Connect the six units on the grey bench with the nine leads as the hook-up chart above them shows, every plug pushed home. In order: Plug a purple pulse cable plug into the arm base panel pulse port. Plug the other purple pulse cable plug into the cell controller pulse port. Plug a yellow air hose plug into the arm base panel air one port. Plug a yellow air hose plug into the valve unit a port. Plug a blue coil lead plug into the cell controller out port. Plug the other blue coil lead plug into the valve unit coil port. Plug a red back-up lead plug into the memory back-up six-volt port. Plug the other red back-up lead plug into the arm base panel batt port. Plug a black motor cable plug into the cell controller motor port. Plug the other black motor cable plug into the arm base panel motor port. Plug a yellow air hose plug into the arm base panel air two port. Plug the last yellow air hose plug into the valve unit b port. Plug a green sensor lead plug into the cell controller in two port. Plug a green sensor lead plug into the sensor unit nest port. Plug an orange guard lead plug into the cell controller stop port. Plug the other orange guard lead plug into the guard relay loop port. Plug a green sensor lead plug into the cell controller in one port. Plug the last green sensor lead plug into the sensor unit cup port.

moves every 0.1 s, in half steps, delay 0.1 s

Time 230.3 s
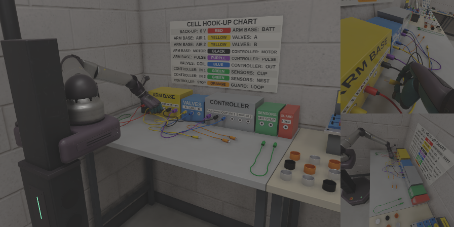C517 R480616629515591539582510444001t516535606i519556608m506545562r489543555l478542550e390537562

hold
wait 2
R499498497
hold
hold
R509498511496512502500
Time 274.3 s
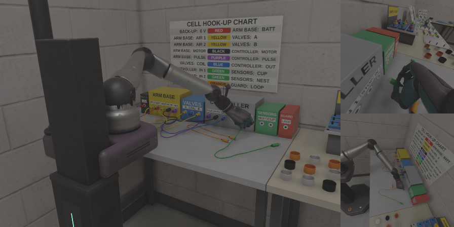C517 R588616560525589537583500444003t519534606i518557608m507545563r490543555l478542550e472532544

R521498522482500512500
R517496517487500508500
R512498511
R508498510
R505498506
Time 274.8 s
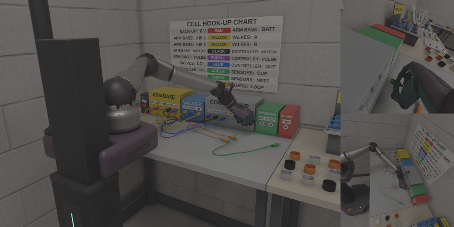C517 R591616564520594528583500444003t519534606i518557608m507545563r490543555l478542550e476538545

R505498506
R505498503
R504498505
R504498505
Rt501509496i502490494
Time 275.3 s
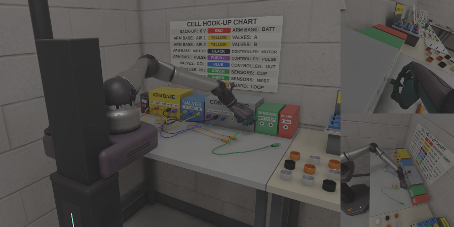C517 R592616565519594528583500444003t519534606i518557608m507545563r490543555l478542550e476539545

R502498504t501511495i502489493
Rt502513493i503487491
Rt502515493i503485490
Rt503517492i504484489
Rt503518490i504482487
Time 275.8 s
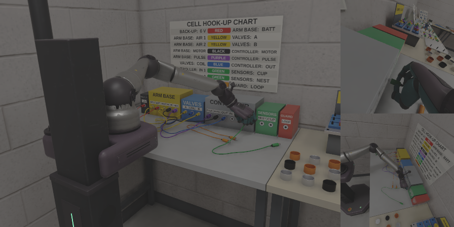C517 R592616566520594528582500443002t518534606i519557608m507545563r490543555l478542550e477539545

R499498504500500500500t504521488i505480485
R501498506500502500500i505480484
R502496511500504500500t504521487i505479484
R504496515500504500500
R504498515500504500500
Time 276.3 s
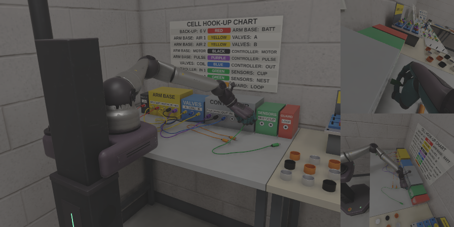C517 R592616566520594528582500442002t517534606i518557608m507545563r490543555l478542550e477540545

R506496516
R506496519502502501500
R505494521
R505496521
R505500521
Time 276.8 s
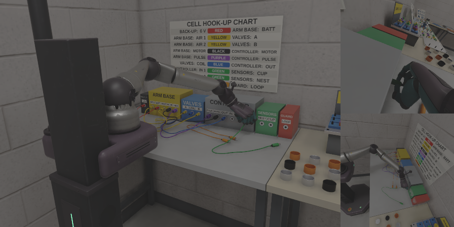C517 R593616567520594527580500440001t516535606i518558608m507545563r490543555l478542550e478542545

R504500515501498498500
R506500512
R506498512
R506494512t504521487i505479485
R506494509508496496500
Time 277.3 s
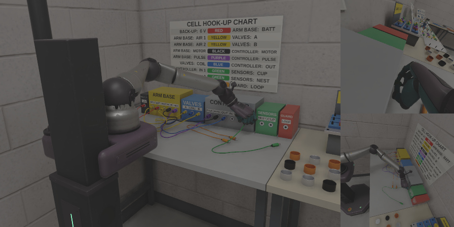C517 R593616568520594527580500440001t516535606i518557608m507545563r490543555l478542550e478542545

R502498501519492487500
R501498496524490483500
R501498496520492485500
R499498497
hold
